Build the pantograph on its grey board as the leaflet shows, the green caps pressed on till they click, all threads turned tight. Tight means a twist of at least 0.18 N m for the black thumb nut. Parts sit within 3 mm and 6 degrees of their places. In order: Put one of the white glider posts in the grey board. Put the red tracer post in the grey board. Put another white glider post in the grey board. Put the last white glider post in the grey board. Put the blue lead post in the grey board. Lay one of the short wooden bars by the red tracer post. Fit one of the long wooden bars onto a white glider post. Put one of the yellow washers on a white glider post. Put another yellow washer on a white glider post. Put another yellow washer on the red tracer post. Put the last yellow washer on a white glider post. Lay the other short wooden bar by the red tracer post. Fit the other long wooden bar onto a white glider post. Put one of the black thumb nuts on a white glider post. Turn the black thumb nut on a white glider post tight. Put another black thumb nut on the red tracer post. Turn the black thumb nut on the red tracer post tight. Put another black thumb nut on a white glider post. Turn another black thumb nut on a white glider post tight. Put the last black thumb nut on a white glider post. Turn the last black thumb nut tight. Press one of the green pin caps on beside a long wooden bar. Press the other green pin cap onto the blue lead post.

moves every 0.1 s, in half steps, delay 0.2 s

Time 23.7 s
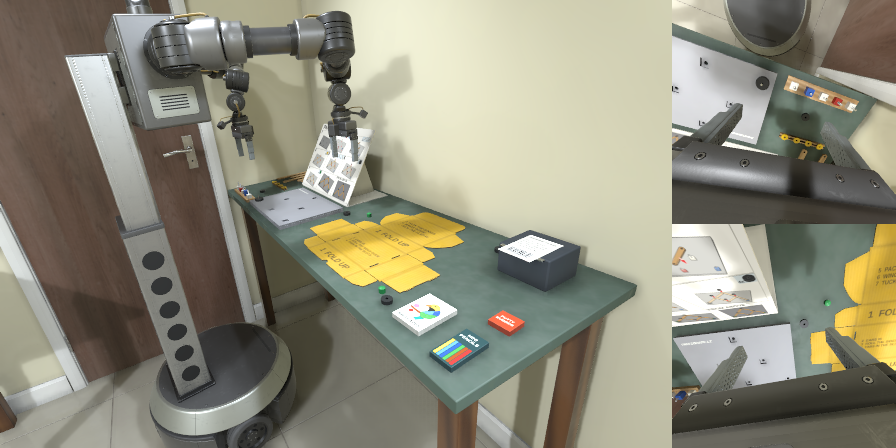C523 R502570563500600500557500418110e502479507 L401570614500600500443500582110e388482669

hold
B495500500
B482500500
B466500500
B456500501
B453500501
B459500501
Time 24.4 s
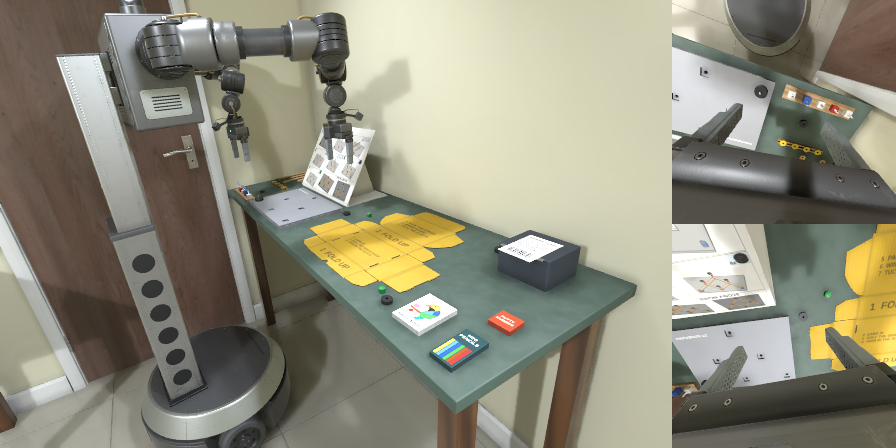C523 R493571557499600499557500418110e491479499 L392571608499600500443500582110e378482662

B471500500
hold
B499500494
B502500484
B501500472
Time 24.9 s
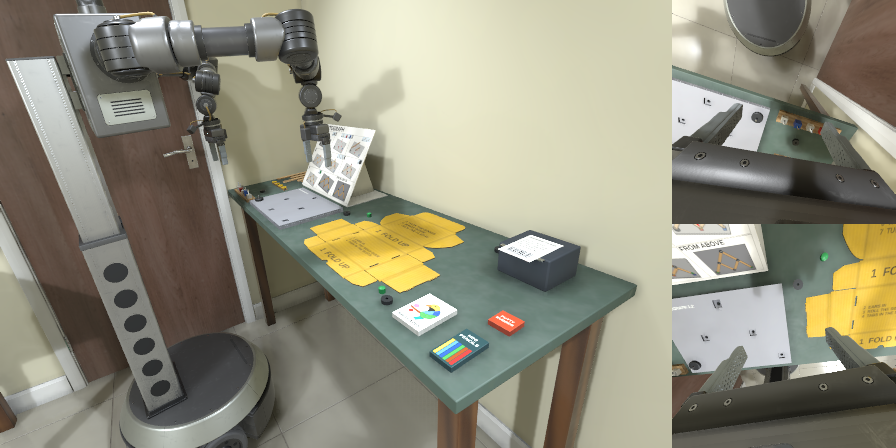C523 R481570548500600500557500418110e481479492 L380570600500600500443500582110e368482655

R493494489 B500500461
B499500452
L501498496 B500500444
R504502501 L506502501 B500500437
B500500431
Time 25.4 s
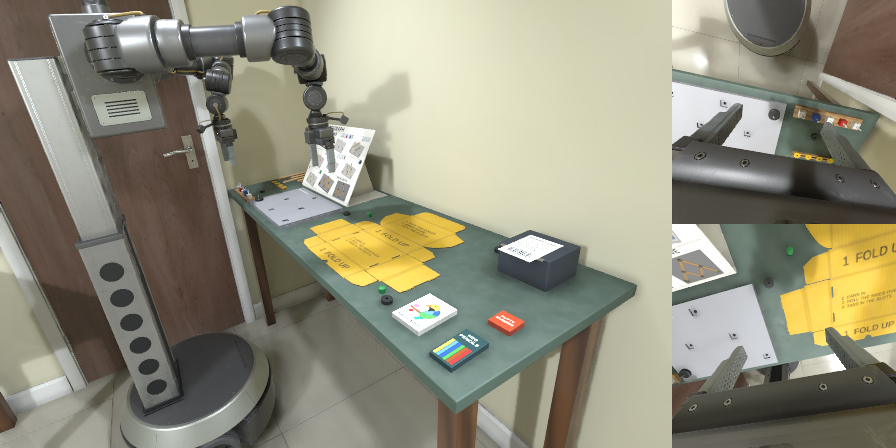C523 R484570525500600500544500410110e476479470 L393570592500600500456500590110e390482648

R500500498 L500500498 B500500426
B500500423
B500500421
B500500421
B500500422
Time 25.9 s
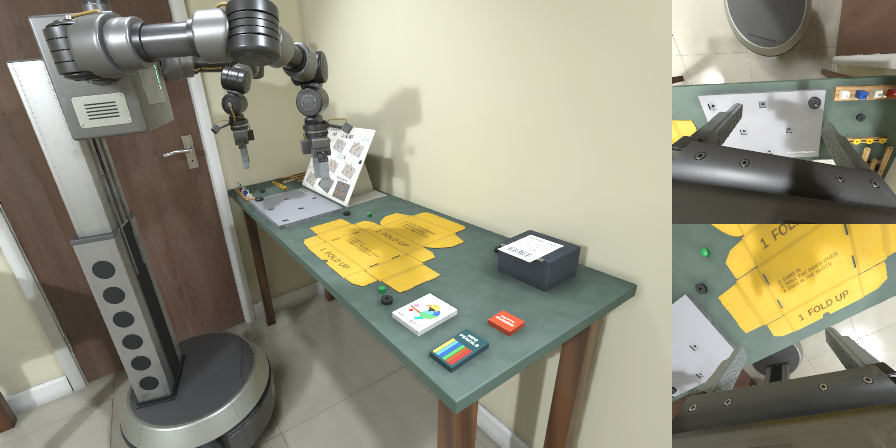C523 R482570484500600500517500401110e459479433 L413570573500600500483500599110e425482628

B500500426
B500500430
B500500436
B500500443
B500500452
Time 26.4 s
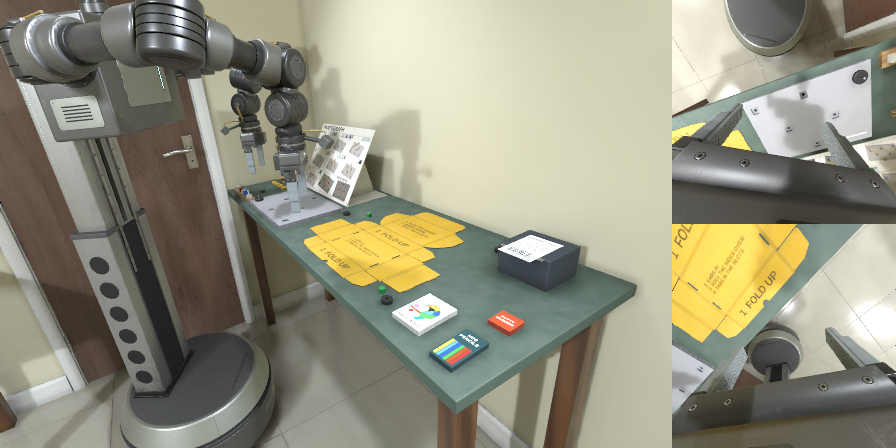C523 R469570445500600500489500401110e432479403 L427570550500600500510500599110e453482600

B500500461
R502498504 L500500504 B500500470
B500500481
R500498504 B500500492
R500500504 L499500503
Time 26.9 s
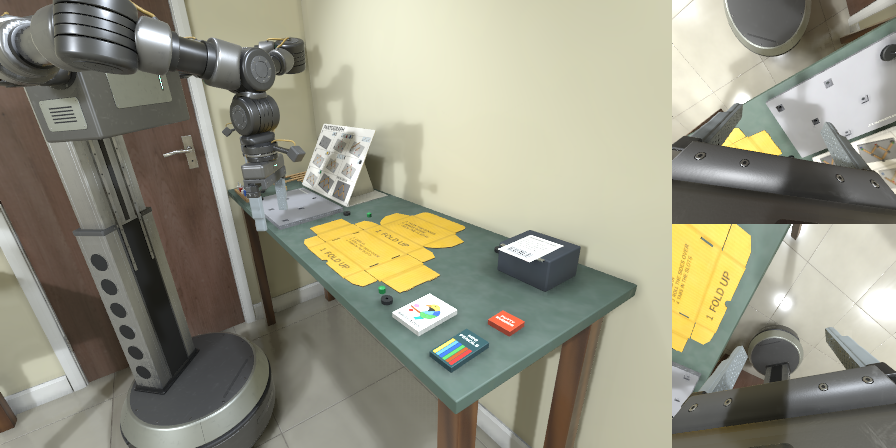C523 R459570428500600500476500403110e416479391 L431570538500600500524500597110e464482584

hold
hold
hold
hold
L502508517500484500460e499486514
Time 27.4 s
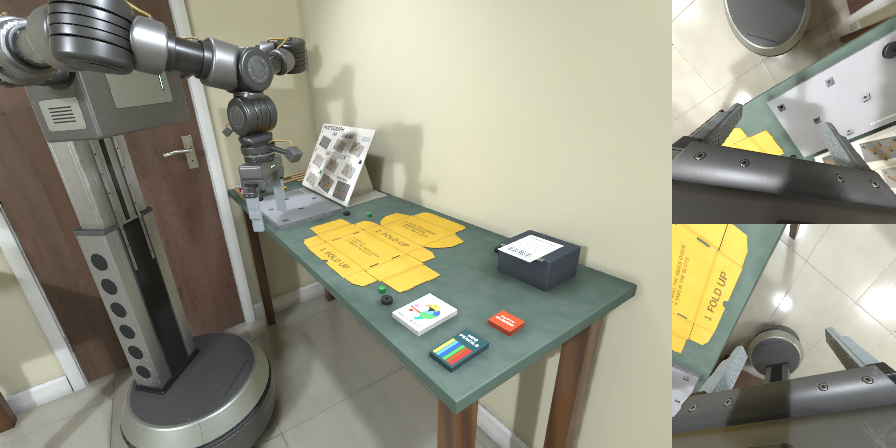C523 R459570428500600500476500403110e416479391 L431570538500600500524500597110e464482583

L508516539500466500460e498472533
L513524561500448500460e491484562
L516530575500434500460e481504586
L516536583500428500460e472524607
L515536585500426500460e460534613
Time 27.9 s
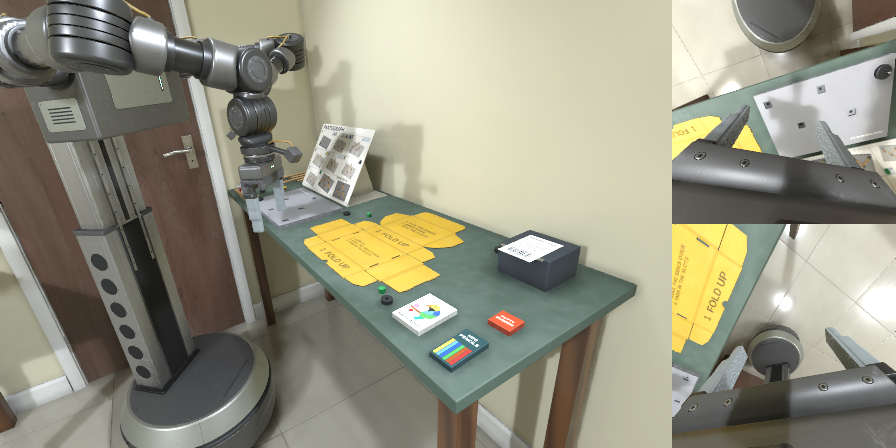C523 R459570428500600500476500403110e416479391 L433575549500600500489500599077e462479595

L512536585500426500465
L508534585500428500500
L494534592500430500500
L476532598500432500500
L456526599502442499500
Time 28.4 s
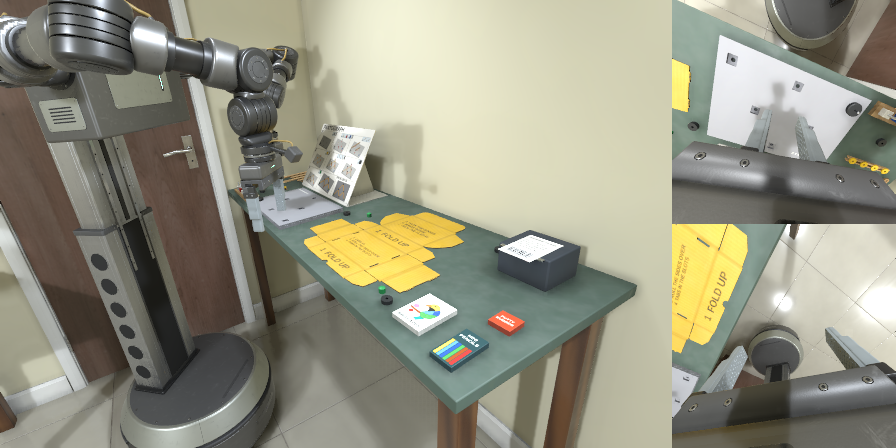C523 R459570428500600500476500403110e416479391 L436585572499600500429500571034e448487625

L442522594501454497500
L431520590499460498500
L427518588500464500500
L427516588500464500500
L429516587500464500500
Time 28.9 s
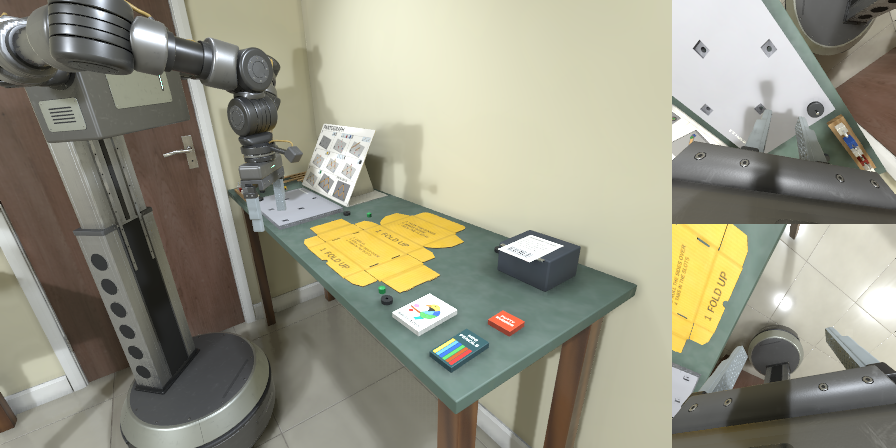C523 R459570428500600500476500403110e416479391 L420591597500600500406500533034e422489651

L429516587500464500500
L427516588500464500500
L429516587500464500500e397456532
L429516587500464500500e418450522
L429518587500464500500e441452509
